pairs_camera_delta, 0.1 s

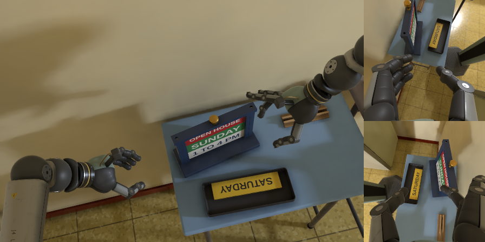R 229 17 955, -50 52 70, -37 -85 37, 69, tips 0 -45 145, 23 99 132, 0 42 147, -23 102 129. L -124 139 976, 67 9 74, 39 81 -44, 49, tips 0 35 145, 23 -33 146, 0 -33 146, -23 -33 147. Camera 1187, -11 -46 -88

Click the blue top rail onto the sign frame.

R: position x=+13 y=+6 z=-10 rotation rx=-0.3 ry=+0.0 rz=-0.2 grip=+1 thumb thumb_x=+0 thumb_y=+0 thumb_z=+1 index index_x=+0 index_y=+2 index_z=-2 middle middle_x=+0 middle_y=+0 middle_z=+0 ring ring_x=+0 ring_y=+0 ring_z=+0 | L: position x=+0 y=+0 z=+0 grip=+1 thumb thumb_x=+0 thumb_y=+1 thumb_z=+0 index index_x=+0 index_y=+0 index_z=+0 middle middle_x=+0 middle_y=+0 middle_z=+0 ring ring_x=+0 ring_y=+0 ring_z=+0
